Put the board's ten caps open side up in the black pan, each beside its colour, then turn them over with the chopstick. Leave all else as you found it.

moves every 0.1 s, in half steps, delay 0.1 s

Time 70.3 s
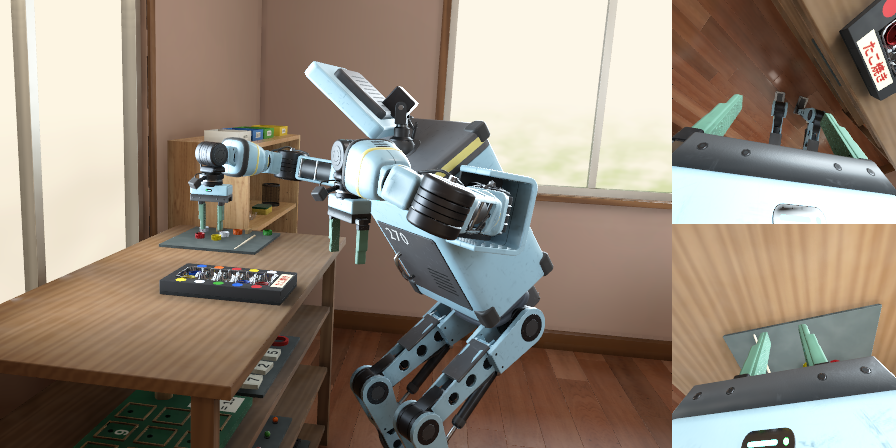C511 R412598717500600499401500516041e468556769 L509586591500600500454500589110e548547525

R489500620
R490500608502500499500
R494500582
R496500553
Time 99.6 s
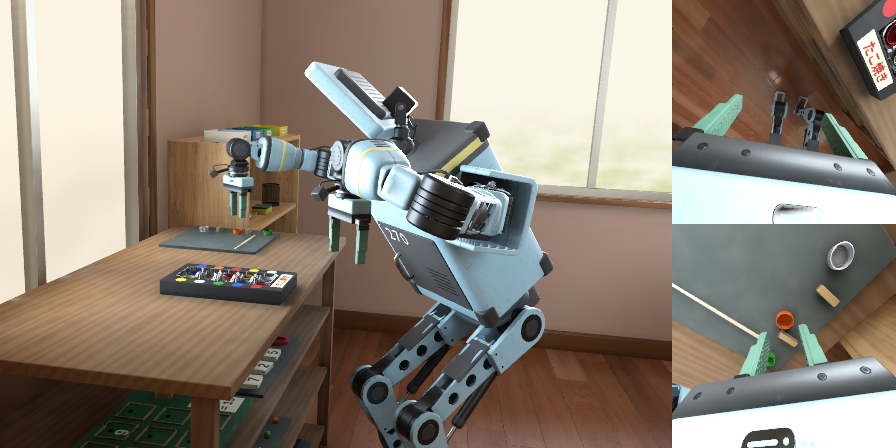C511 R424598767500600500435501576041e497556788 L509586591500600500454500589110e548547525

hold
R499520498
R499540498
R500546500
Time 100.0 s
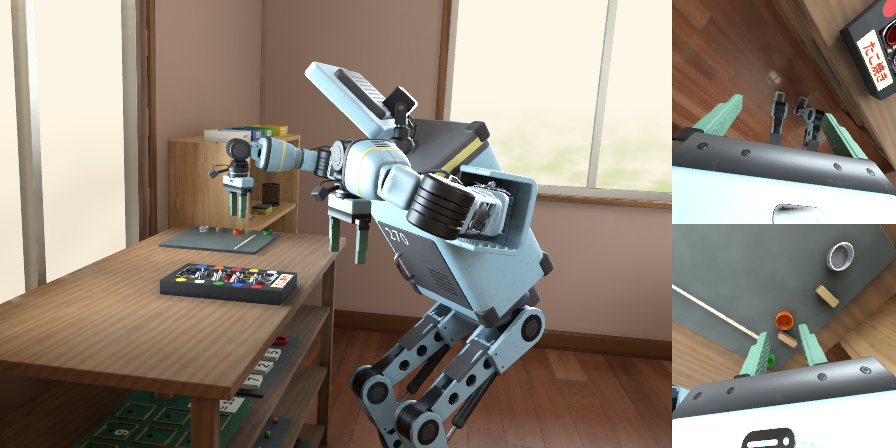C511 R423601767500600500435500576041e497556788 L509586591500600500454500589110e548547525

R500540500
R500532500
R502522499
R502514499
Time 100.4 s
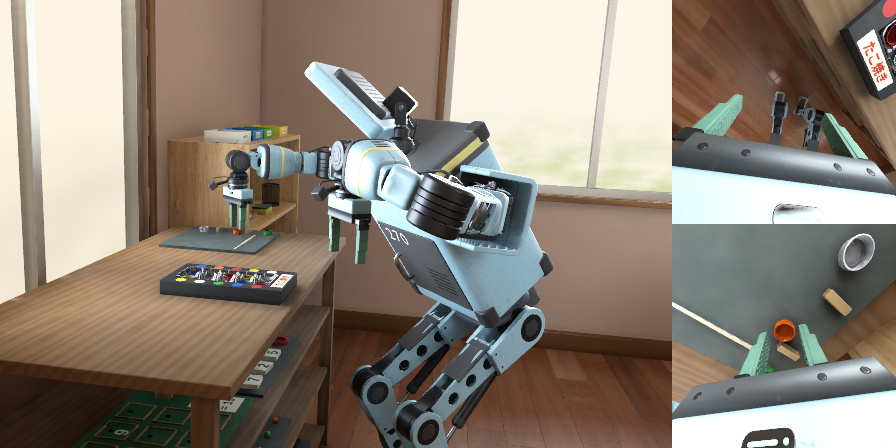C511 R423609767500600500435500576041e497556788 L509586591500600500454500589110e548547525

R500508500
hold
hold
R500500500501500502484
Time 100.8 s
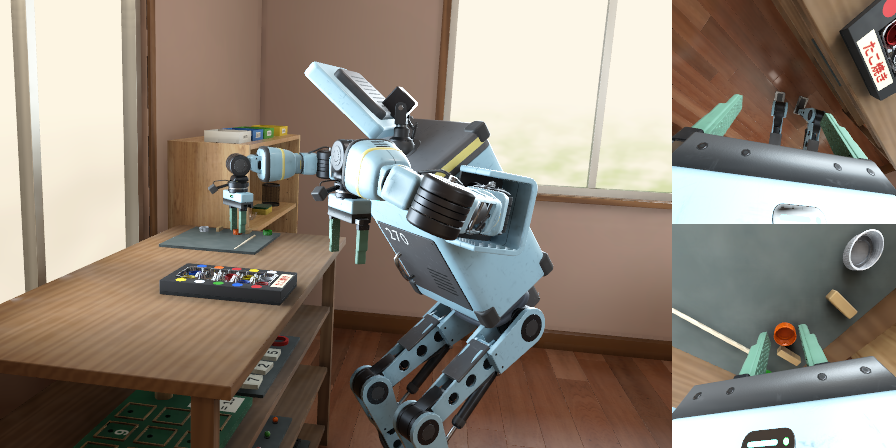C511 R423611767500600500435500576041e497556788 L509586591500600500454500589110e548547525

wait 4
R500500500500500500494
hold
hold
R500486500
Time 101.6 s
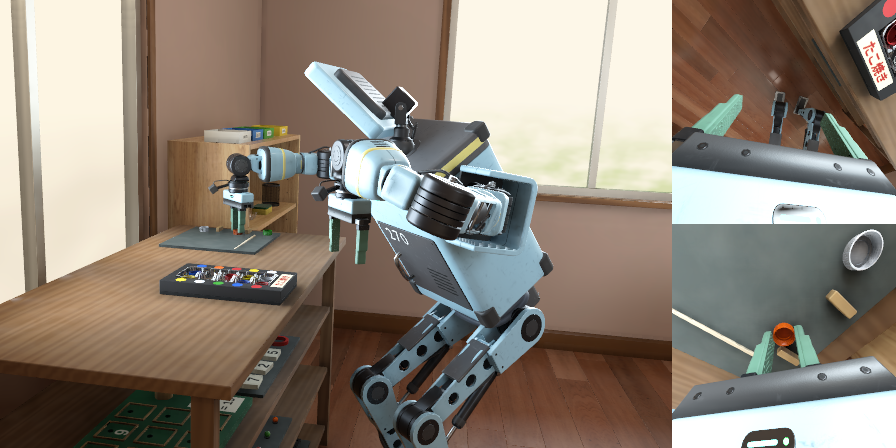C511 R423611767499600500435499576029e498556788 L509586591500600500454500589110e548547525

R499470498
R499452494
R499442483500498500500
R502454451499494498500
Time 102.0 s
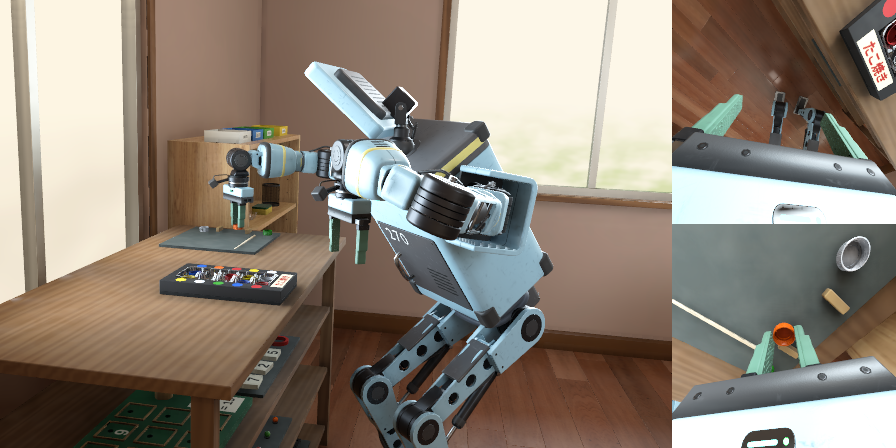C511 R423603766499600500435499576029e497555788 L509586591500600500454500589110e548547525

R504472419499488498500
R506488394500484500500
R506498378500484500500
R506502374500482500500
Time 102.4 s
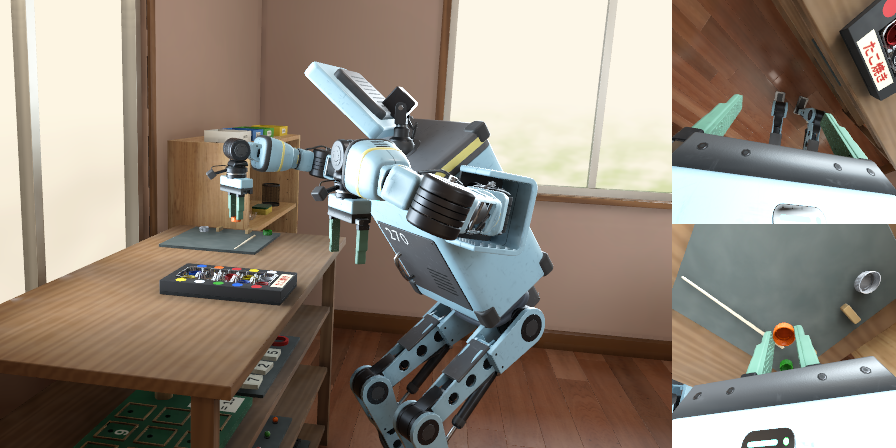C511 R424598747500600500428499569029e488557784 L509586591500600500454500589110e548547525

R506502374498482501500
R508502373497482499500
R508502373499482498500e427510446
R506502374500482500500e427504437
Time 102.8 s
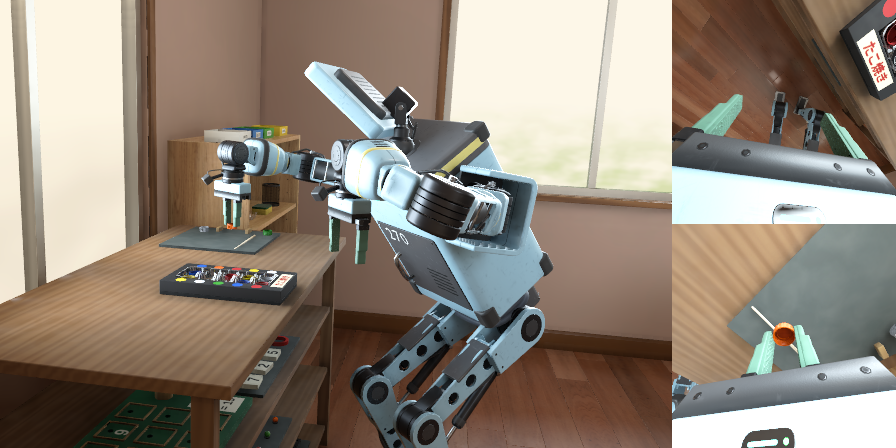C511 R425598720500600500419500559029e473559774 L509586591500600500454500589110e548547525

R506500374498482501500
R508502373498482501500
R506502374500482500500
R507502376500482500500
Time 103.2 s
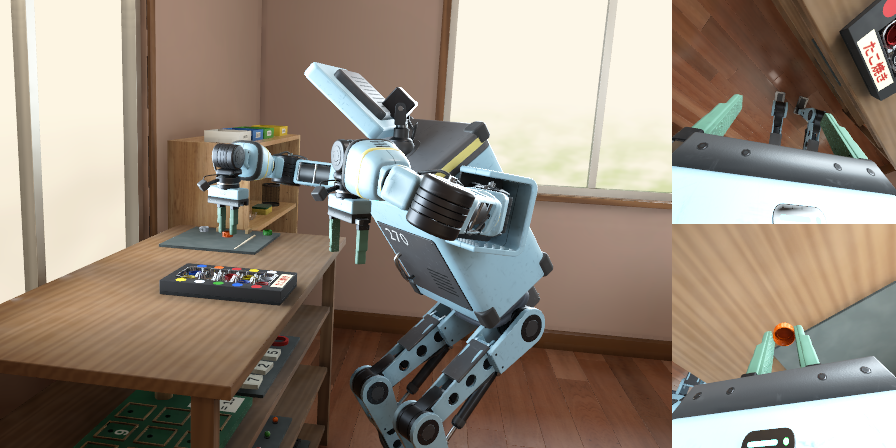C511 R427598692499600500412499547029e458561756 L509586591500600500454500589110e548547525

R506502374498482501500e446502397
R506502374498482501500e454500396
R506502374498482501500e461498392
R507504376500482500500e470498386
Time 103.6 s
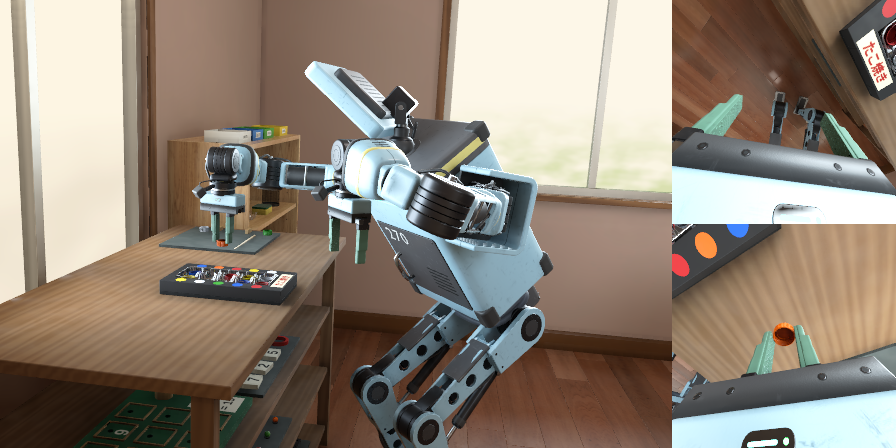C511 R428599664500600500406500535029e447561733 L509586591500600500454500589110e548547525

R506500374500482500500e479496382
R506500378498482501500e488498382
R506502385498484501500e496496392
R504502412498488501500
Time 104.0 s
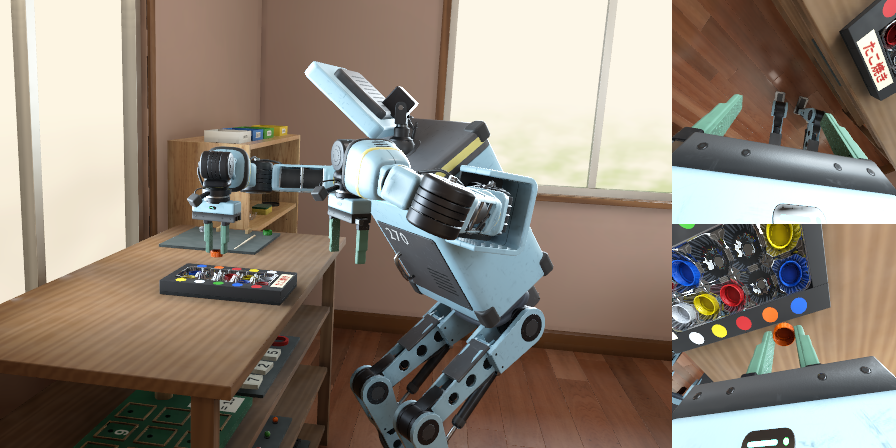C511 R429599637500600500402500521029e444560707 L509586591500600500454500589110e548547525

R503500444499492503500
R501500473
R498500492500498500500
R498500501
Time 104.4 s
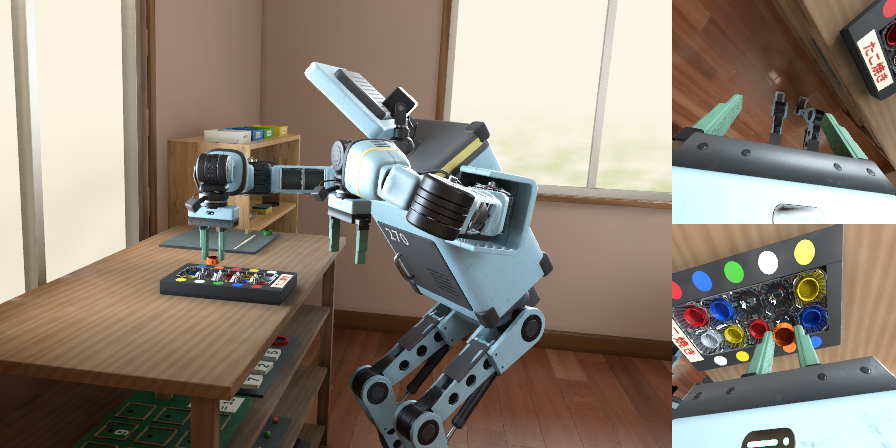C511 R429599626499600500401499516029e445560700 L509586591500600500454500589110e548547525

hold
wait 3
R501500502
hold
hold
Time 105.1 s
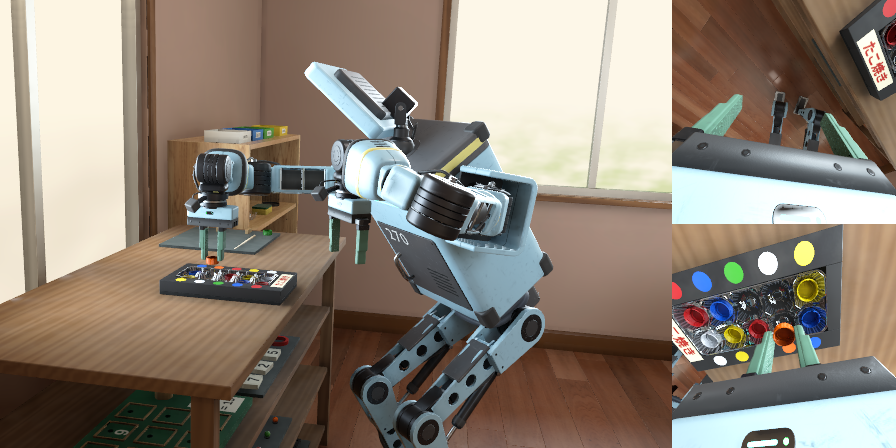C511 R429599626500600500401500516029e445560700 L509586591500600500454500589110e548547525

hold
R501514502
R501528502
R501532502
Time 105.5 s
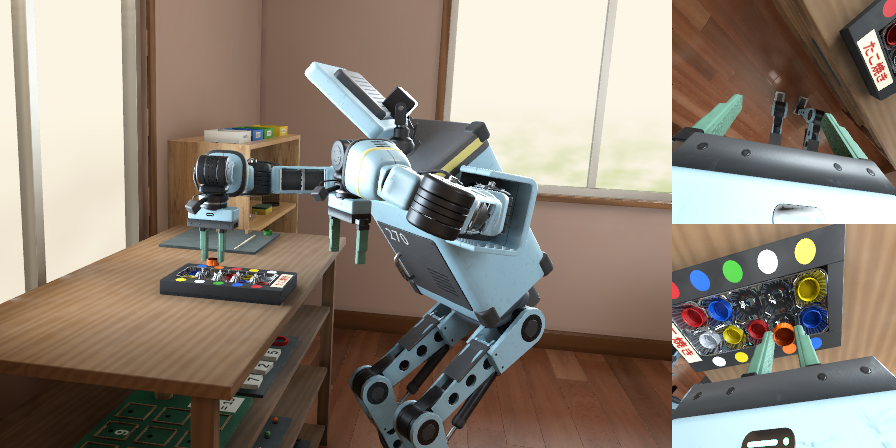C511 R430602626500600500401500516029e444562701 L509586591500600500454500589110e548547525

R500528500
R500522500
R500516500
R500510500
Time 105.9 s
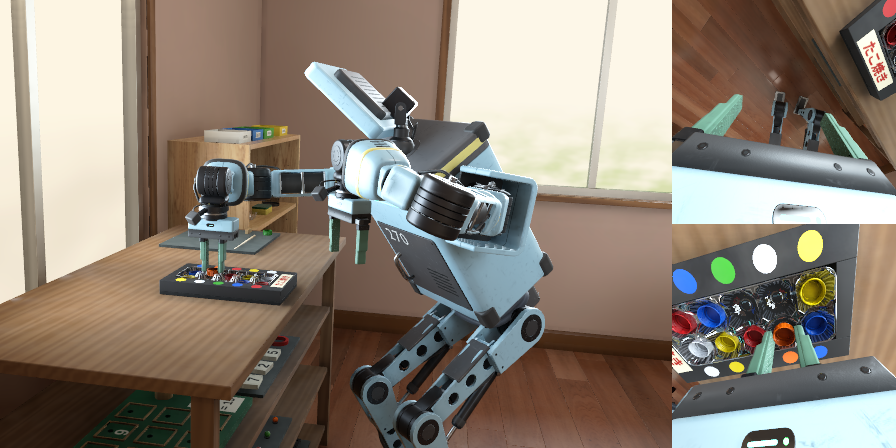C511 R430607626500600500401500516029e445564701 L509586591500600500454500589110e548547525

R500506500500500500510
R500502500500500500506
hold
hold
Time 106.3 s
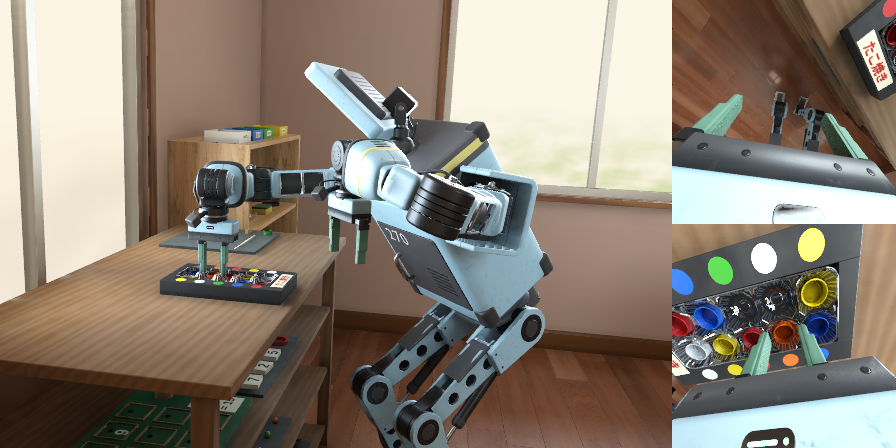C511 R430608626500600500401500516039e445565701 L509586591500600500454500589110e548547525

hold
hold
hold
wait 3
R500486500
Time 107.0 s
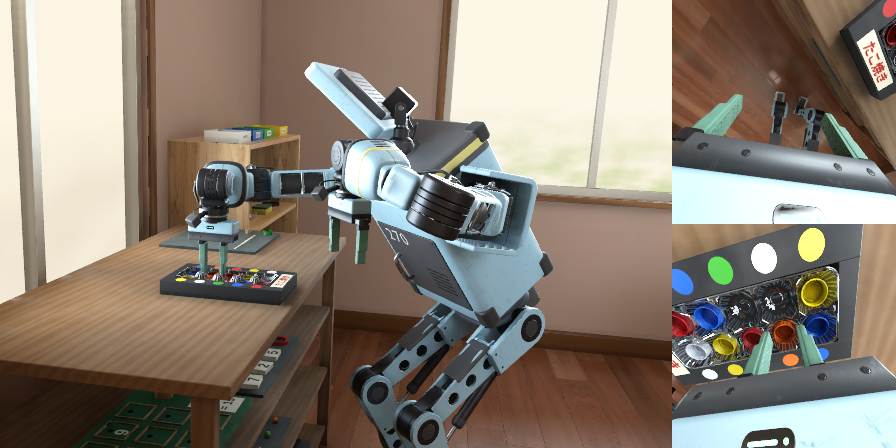C511 R430608626500600500401500516035e445565701 L509586591500600500454500589110e548547525

R499472503
R502458514
R504454533e496474530
R507466567e496482568
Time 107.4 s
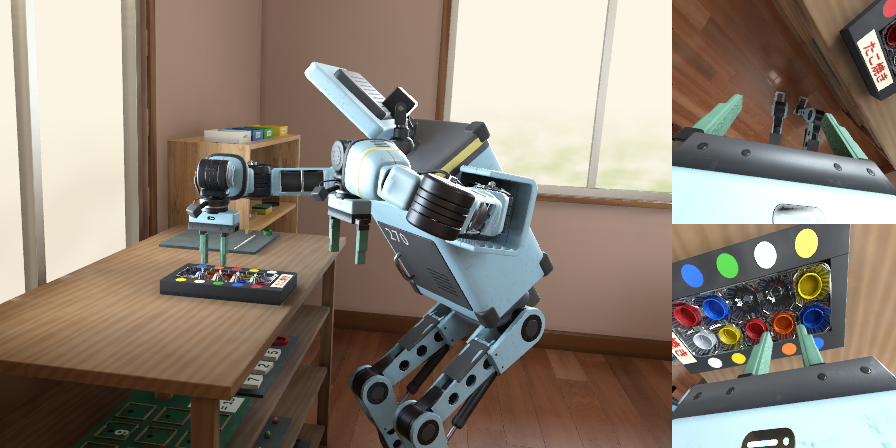C511 R430600630499600500401499516035e444561704 L509586591500600500454500589110e548547525

R510482599e500496595
R514494617e507504616
R515500623499500498503e517504622
R516502625
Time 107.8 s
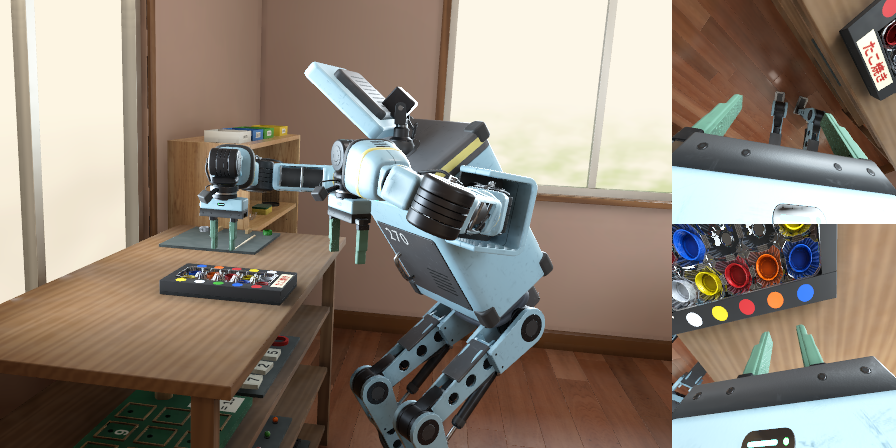C511 R433598654499600499401499516038e446561728 L509586591500600500454500589110e548547525

R516500625
R516500625
R515502628
R514500626
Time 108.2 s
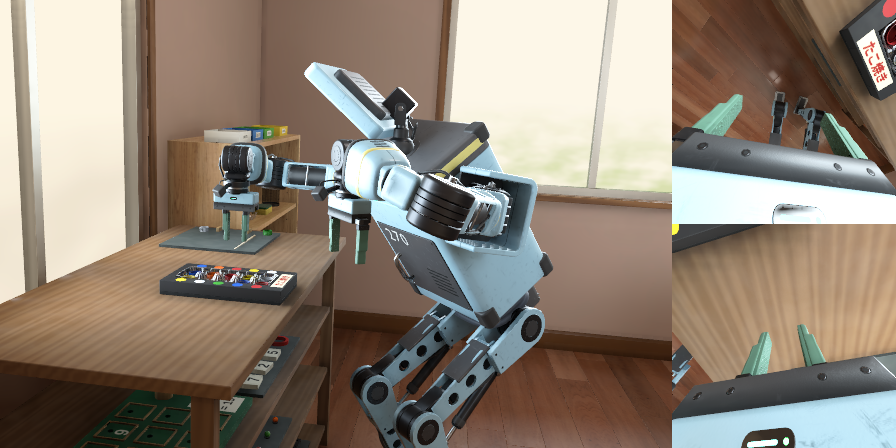C511 R436598681499600499401499516038e456561754 L509586591500600500454500589110e548547525

R515500623
R515500623
R513500624
R513500624
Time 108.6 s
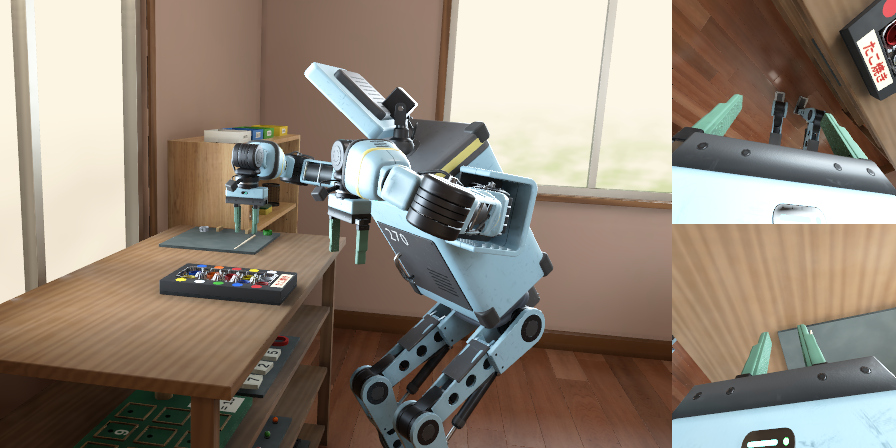C511 R440598709499600499401499516038e475559775 L509586591500600500454500589110e548547525

R514500626
R516500625502500499500
R513500624502500499503e601488546
R513500624e596496535
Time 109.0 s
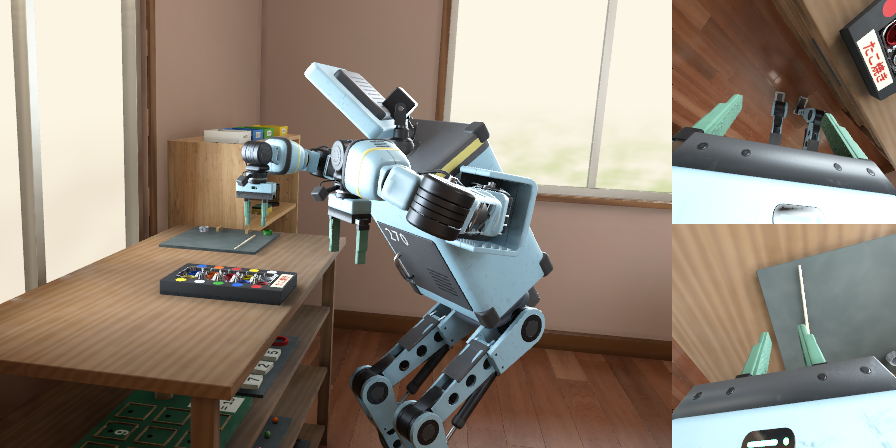C511 R443598736499600500401500516041e498555788 L509586591500600500454500589110e548547525

R513500624
R514502621
R513500613
R510500588
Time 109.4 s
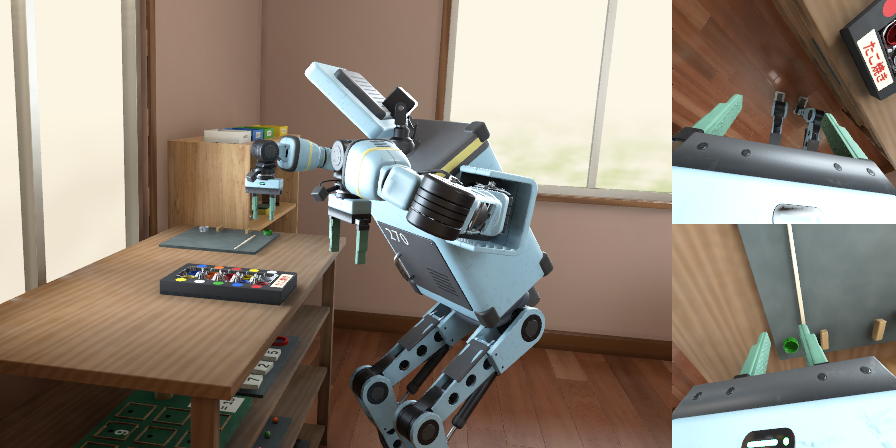C511 R446598762499600499401500516041e517553793 L509586591500600500454500589110e548547525

R506500557e526504504
R502500528
hold
hold
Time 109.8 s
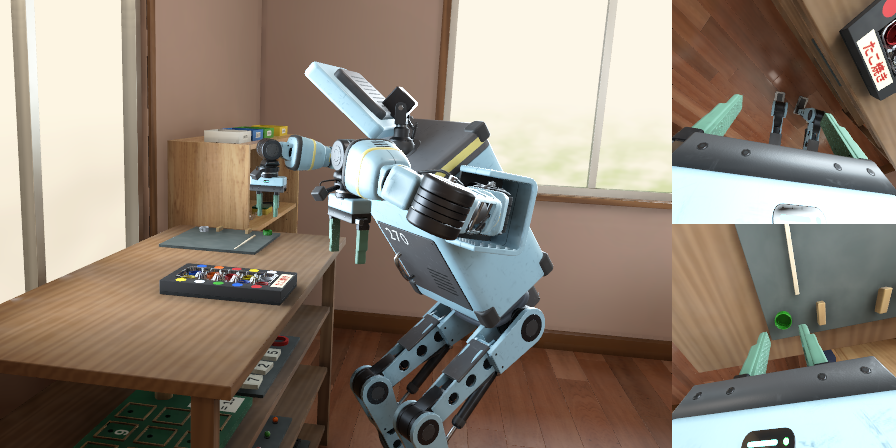C511 R447598770499600500401499516041e520554793 L509586591500600500454500589110e548547525

hold
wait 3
R499500498
hold
hold
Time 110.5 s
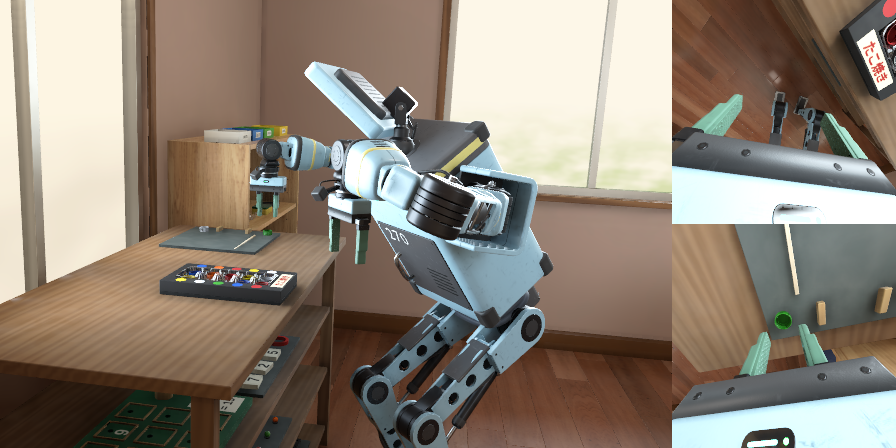C511 R447598770499600500401499516041e520554793 L509586591500600500454500589110e548547525

hold
R502522499
R502542499
R502546499
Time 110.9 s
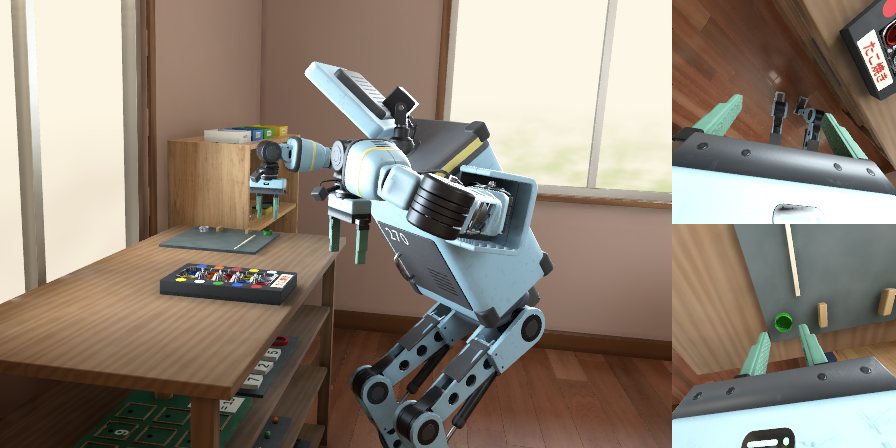C511 R447603770500600500401500516041e521554793 L509586591500600500454500589110e548547525

R503542501
R503532501
R500522500
R499514498
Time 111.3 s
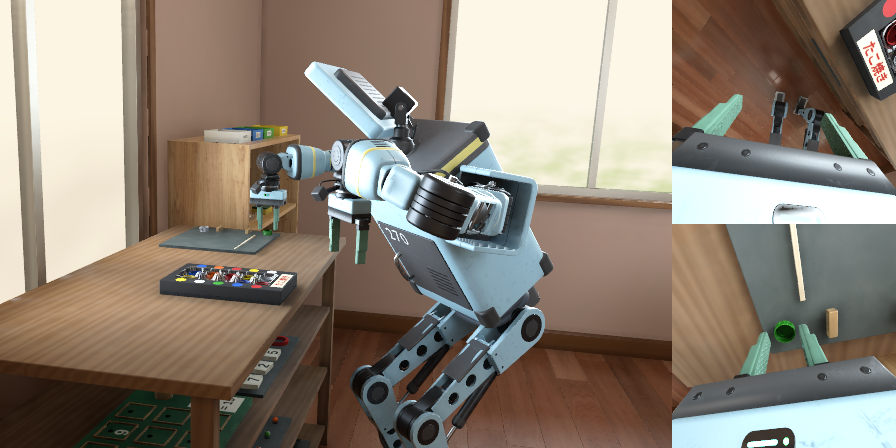C511 R448610770499600500401499516041e521553793 L509586591500600500454500589110e548547525

R500508500
hold
hold
R500500500499500498484
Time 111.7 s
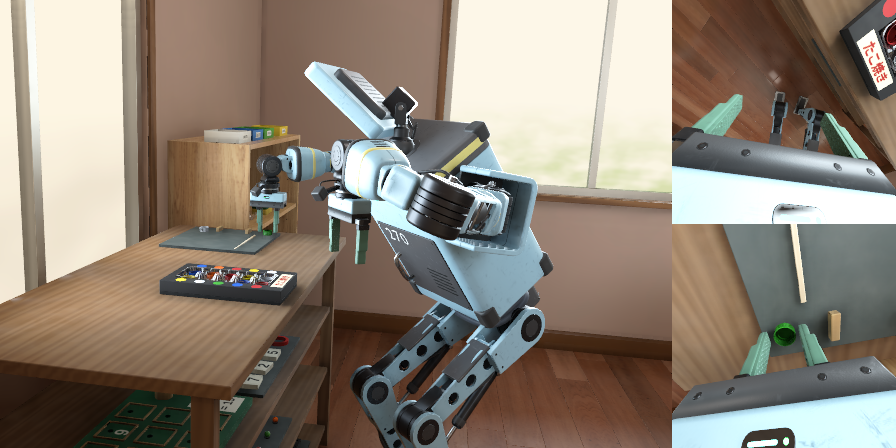C511 R448611770499600500401499516041e521553793 L509586591500600500454500589110e548547525

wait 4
R500500500500500500494
hold
hold
R500486500
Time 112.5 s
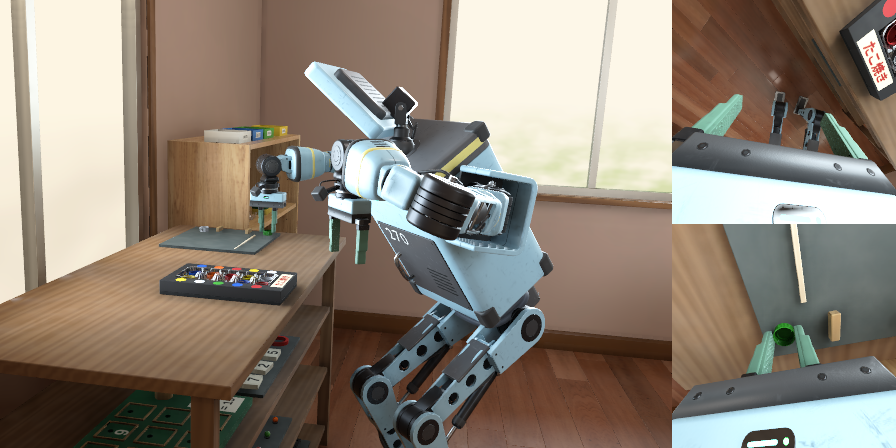C511 R448611770500600500401500516029e521553793 L509586591500600500454500589110e548547525

R499470498e503506501
R499452494e496506500
R497442484e488500499
R496454453e477496497
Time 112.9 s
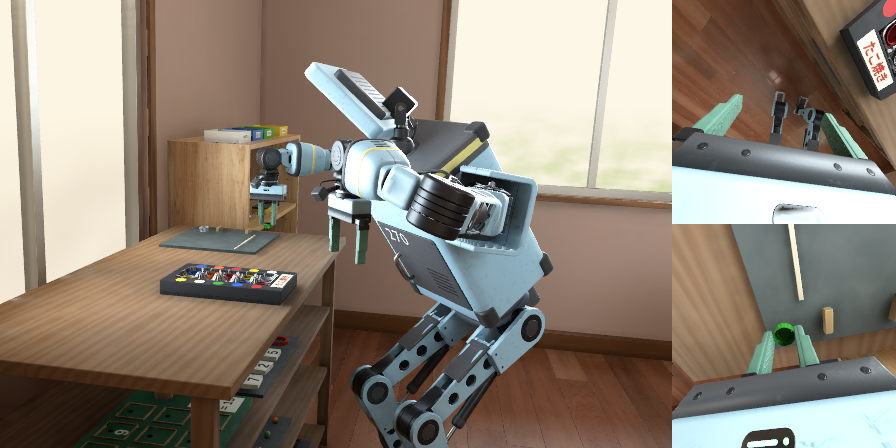C511 R447601768500600500401500516029e520554793 L509586591500600500454500589110e548547525

R495472418e458502495
R494488392e441508492
R495498379500500500500
R496502372
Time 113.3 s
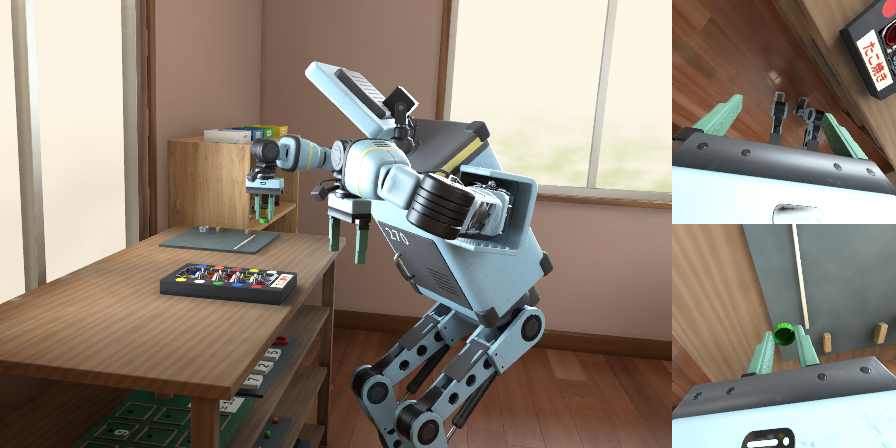C511 R446598746500600500401500516029e507555791 L509586591500600500454500589110e548547525

R494502373
R494502373
R494502373
R494502373
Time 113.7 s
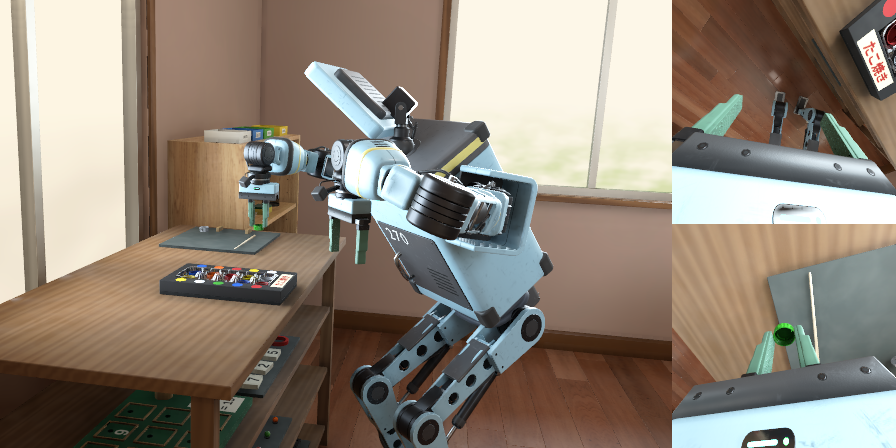C511 R445598718500600500401500516029e485557782 L509586591500600500454500589110e548547525

R494502373
R494502373e400512412
R493502371
R492500374
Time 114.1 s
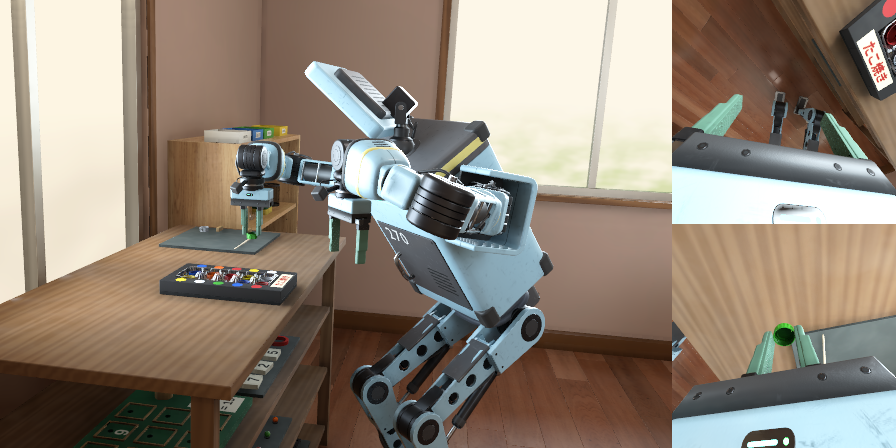C511 R443598690500600500401500516029e462560763 L509586591500600500454500589110e548546525

R494502373
R494502373e438504385
R494502373499500503500e450498382
R494500373e461498377
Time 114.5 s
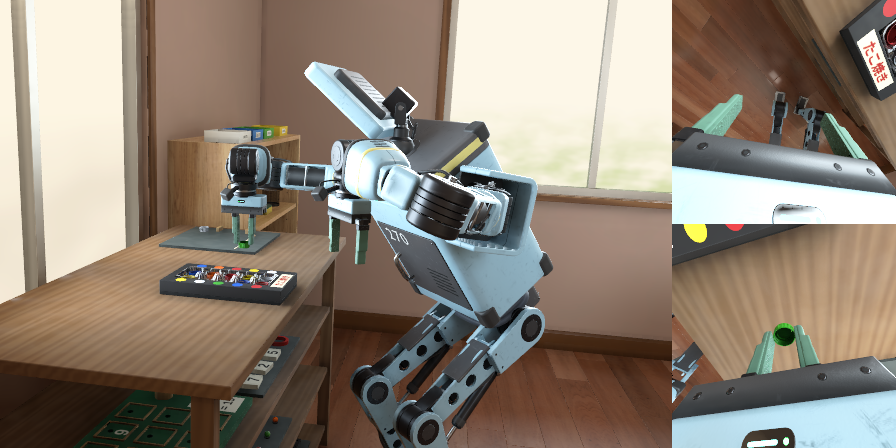C511 R442599662500600501401500516029e448562737 L509586591500600500454500589110e548547525

R494500373e472500377
R494502373e482498376
R492502374e493494375
R492502374e504494379
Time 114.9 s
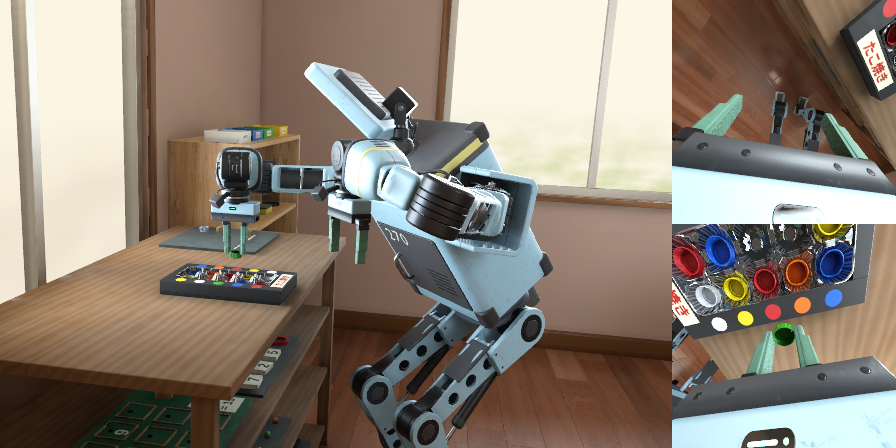C511 R440599634500600501401500516029e444561709 L509586591500600500454500589110e548547525

R492502383e512490387
R494502410
R496502443
R496498473
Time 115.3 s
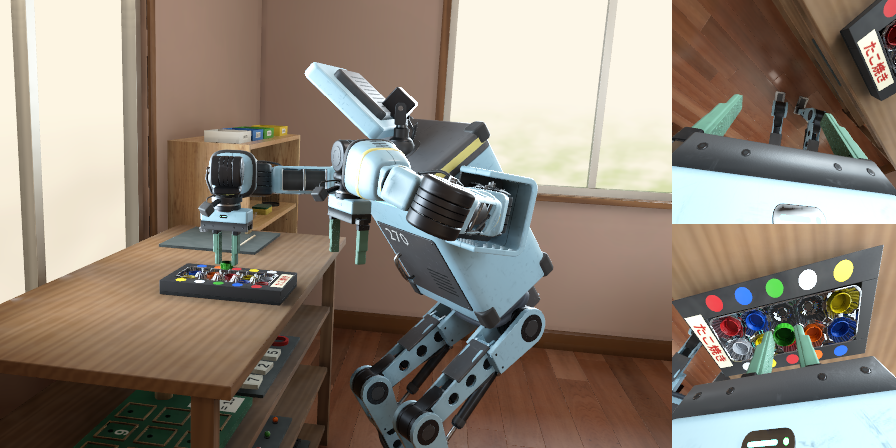C511 R439599614500600501401500516029e447559689 L509586591500600500454500589110e548547525

hold
R498500501
hold
hold
hold
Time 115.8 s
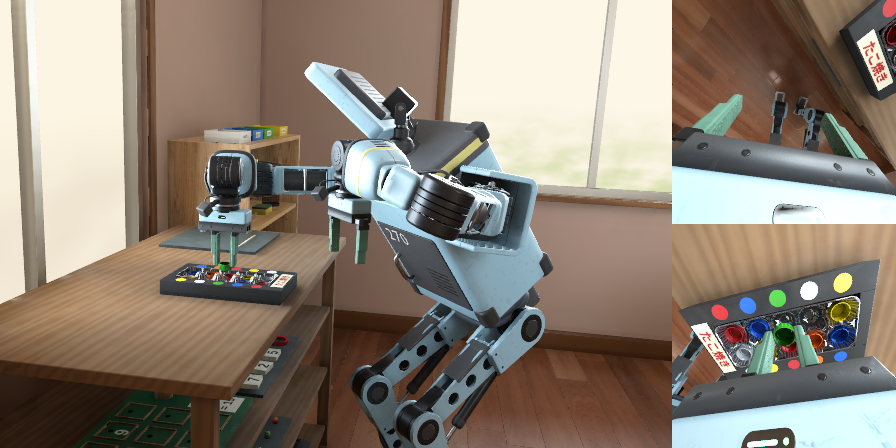C511 R439599613500600500401500516029e447559689 L509586591500600500454500589110e548547525

R500514500
R500528500
R500534500
R500530500
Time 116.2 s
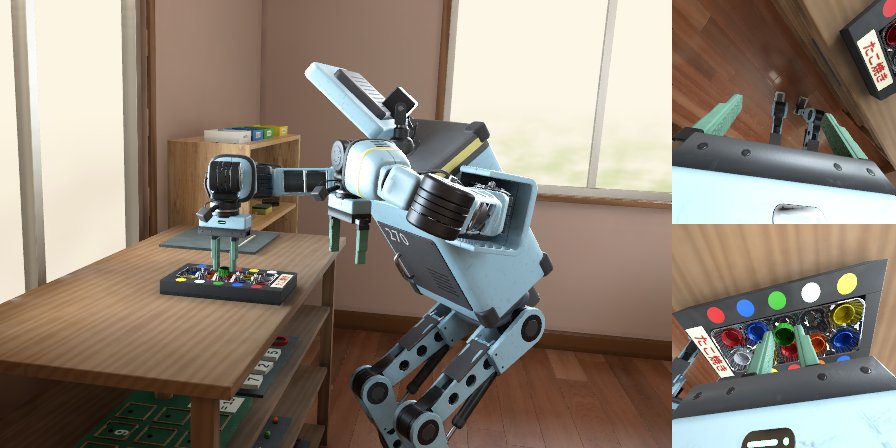C511 R439604613500600500401500516029e447562689 L509586591500600500454500589110e548547525

R500522500
R500516500
R500510500
R500506500500500500510
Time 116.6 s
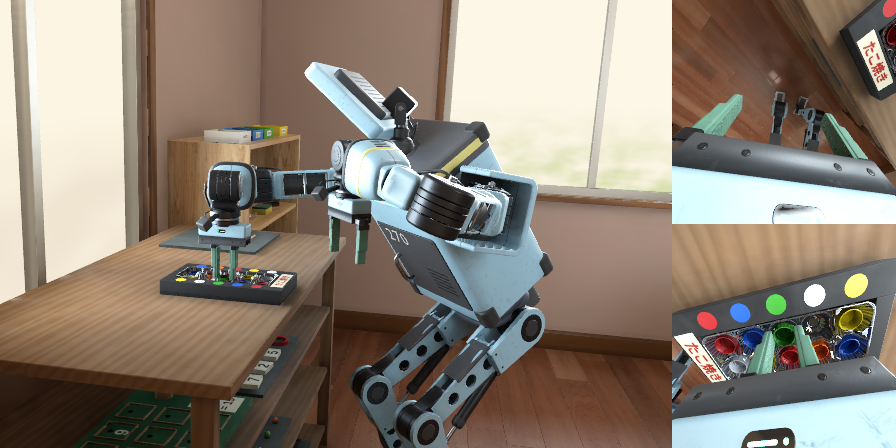C511 R439607613500600500401500516029e447564689 L509586591500600500454500589110e548547525

R500502500500500500506
hold
R500500500
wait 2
R500486500
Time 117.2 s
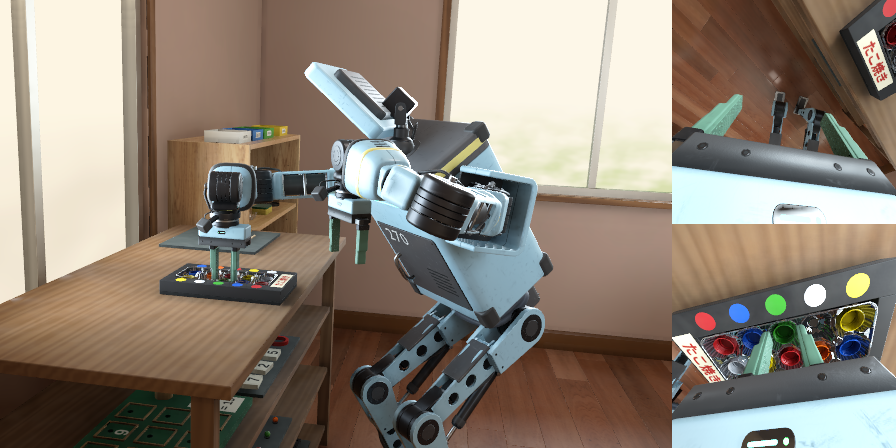C511 R439608613500600500401500516035e447564689 L509586591500600500454500589110e548547525

R499470503
R496456515500496500500
R490454535500492500500
R478466572500488500500e486482566
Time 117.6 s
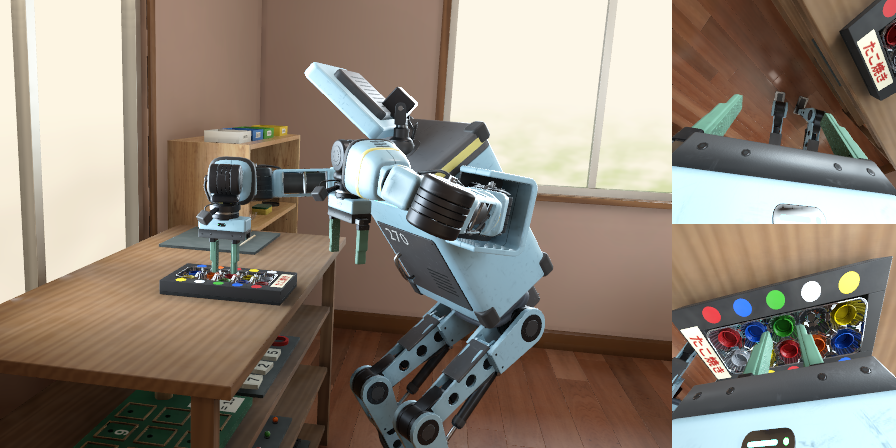C511 R438601616500600500401500514035e446561692 L509586591500600500454500589110e548547525

R471486604500482500500e485492602
R466498622500478500500
R465500624502476499500
R465500624502476499500
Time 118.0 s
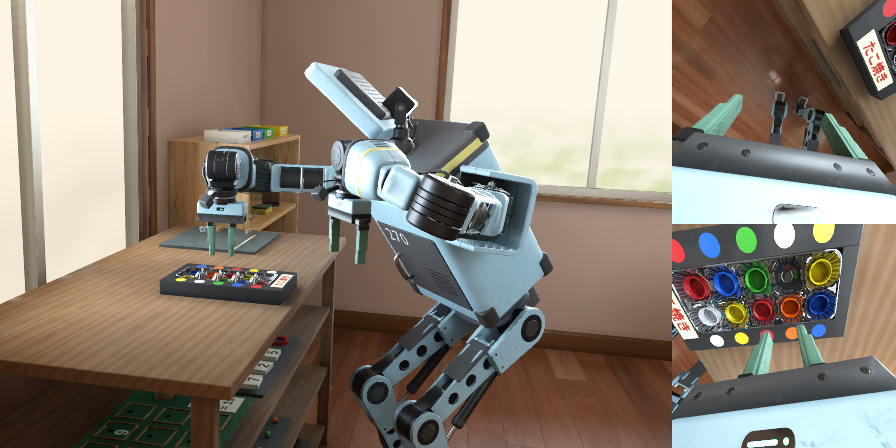C511 R432598639500600500400500500035e444560716 L509586591500600500454500589110e548547525

R463502625500476500503
R463502625500476500500e524498605
R464500622502478499500e531494600
R465500624502476499500e535496596
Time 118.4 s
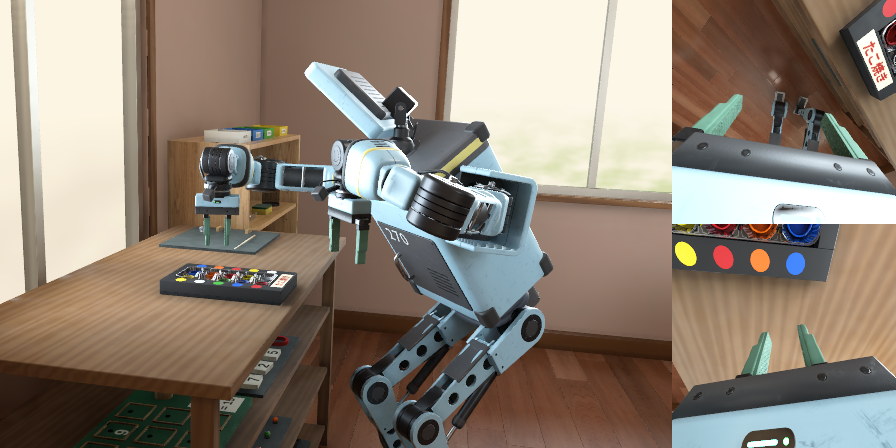C511 R424598666499600500402499482038e449561740 L509586591500600500454500589110e548546525

R465502624501476497500e542500591
R463500625502476499500e544498581
R461500626500476500500e544494572
R463502625500476500500
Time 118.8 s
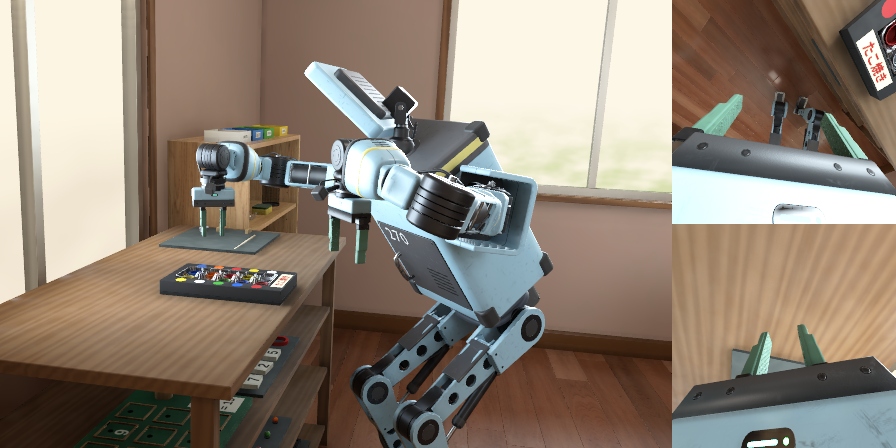C511 R416598694500600500407500464038e459560758 L509586591500600500454500589110e548547525

R465498624500476500500
R465500624502476499500
R463502625503476501503
R463502625503476501500
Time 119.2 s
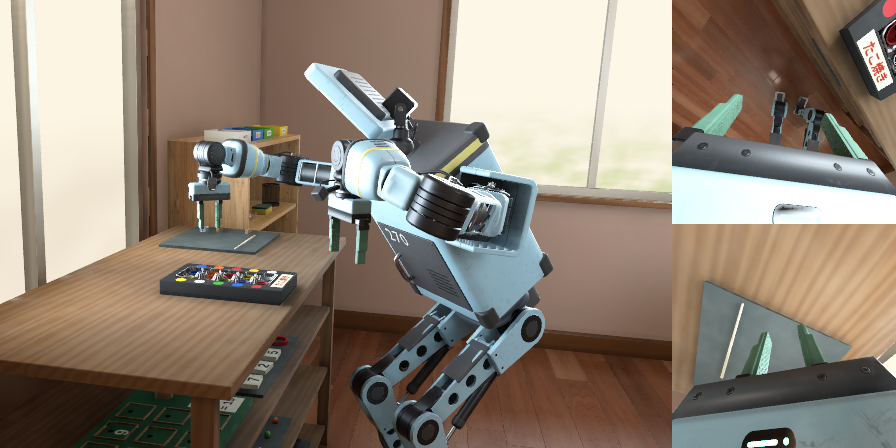C511 R409598721500600499414500448038e468560769 L509586591500600500454500589110e548547525

R463500625502476499500
R463500625500476500500
R462500623501476502500e512490512
R463500625503476501500
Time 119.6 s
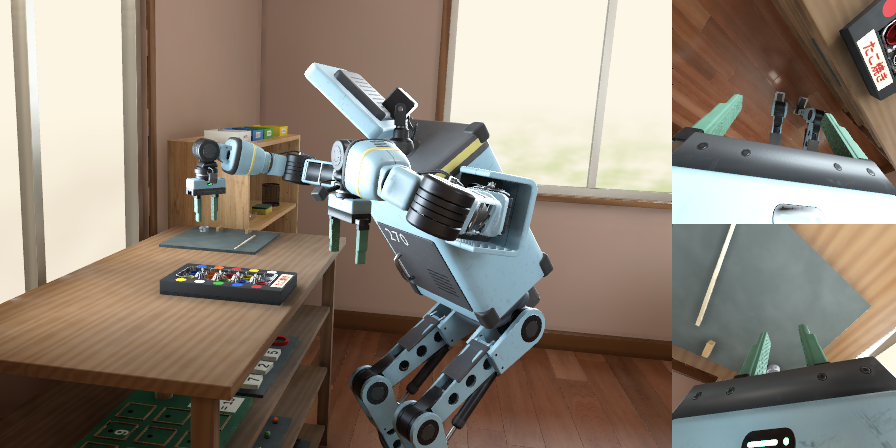C511 R401598749500600499425500434041e472559773 L509586591500600500454500589110e548547525

R465498615502478499500
R472500588502482499500
R480500558501488502500
R490500527501494502500
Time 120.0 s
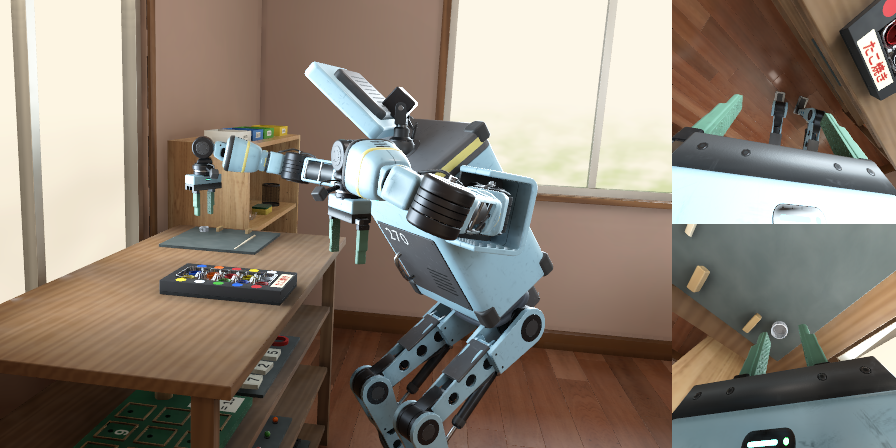C511 R395598771501600499435500424041e470558771 L509586591500600500454500589110e548547525

hold
hold
hold
R500500500
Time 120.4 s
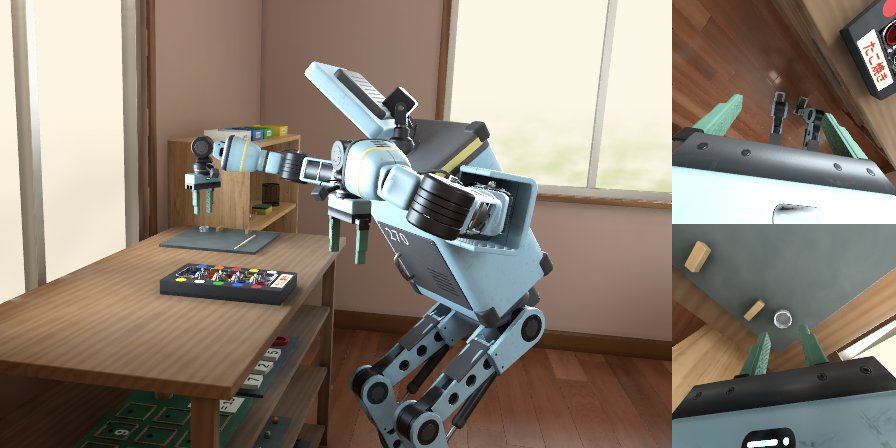C511 R394598773500600500437500423041e470558770 L509586591500600500454500589110e548547525

R502510499
R504530498
R504544498
R504544498
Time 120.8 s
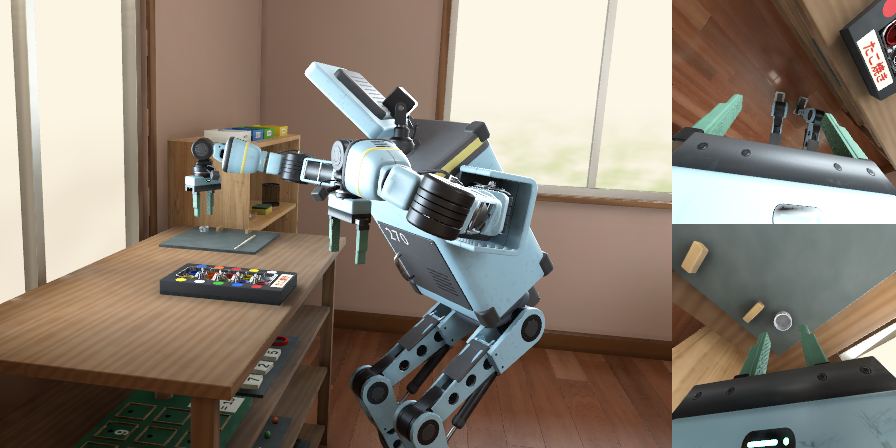C511 R395603773500600500436500423041e471560772 L509586591500600500454500589110e548547525

R504538498
R503528501
R500518500
R500510500
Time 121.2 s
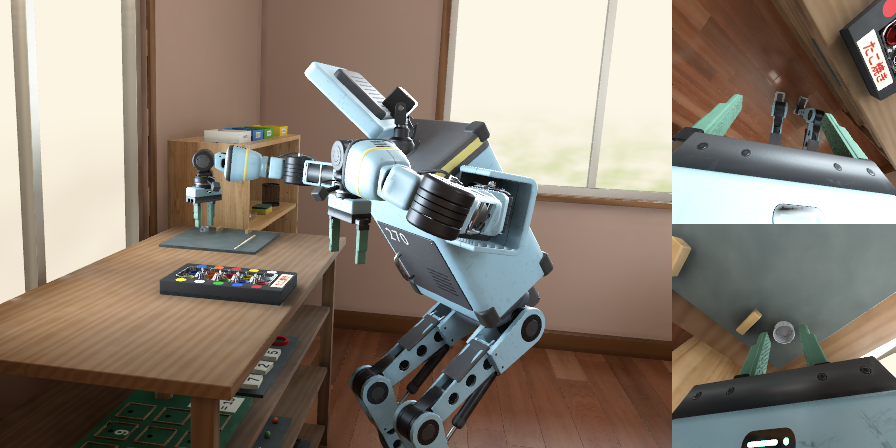C511 R395610773500600500436500423041e472561772 L509586591500600500454500589110e548547525

hold
hold
R500500500500500500484
hold
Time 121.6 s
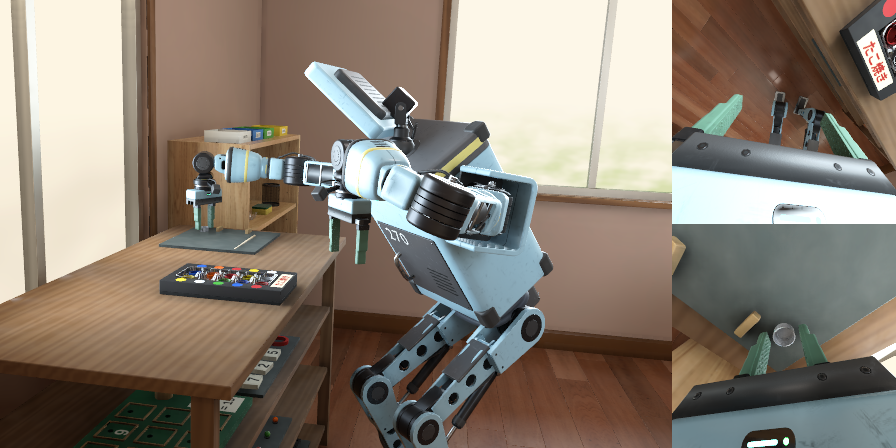C511 R395611773500600500436500423041e472561773 L509586591500600500454500589110e548547525

hold
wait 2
R499500498500500500494
hold
R500500500
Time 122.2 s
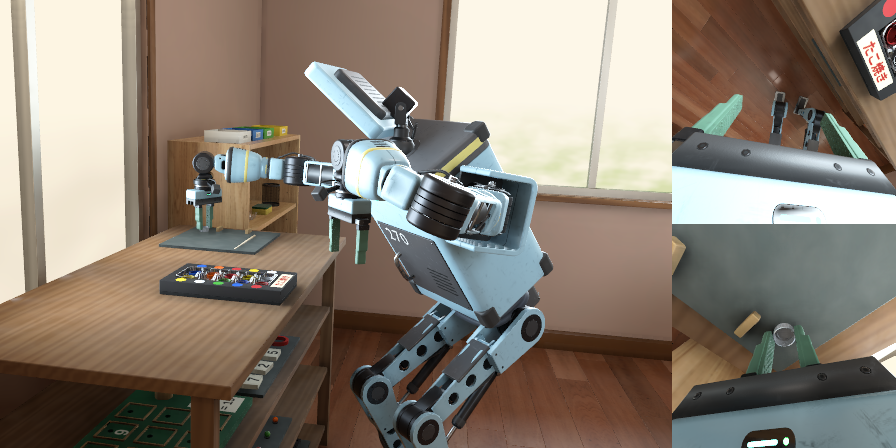C511 R395611773500600500436500423029e472561772 L509586591500600500454500589110e548547525

hold
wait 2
R500486500
R500470500
R501450493
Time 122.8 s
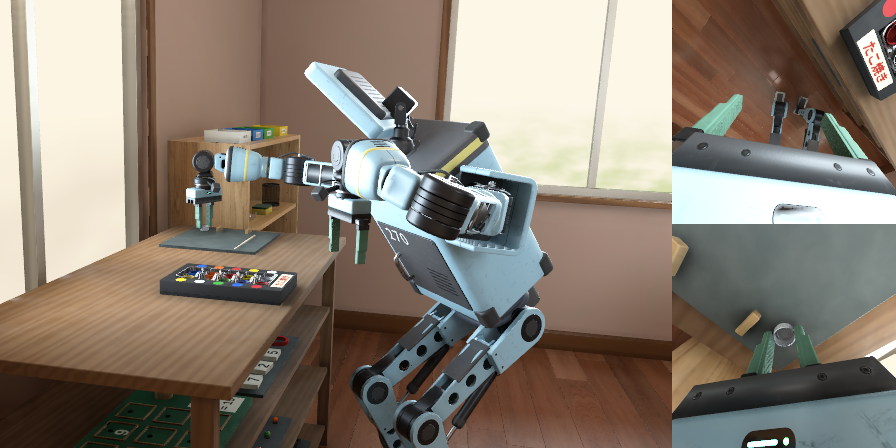C511 R395608773500600500436500423029e472561772 L509586591500600500454500589110e548547525

R504440480500504500500
R510452449500510500500
R516474415500516500500
R524490390500520500500
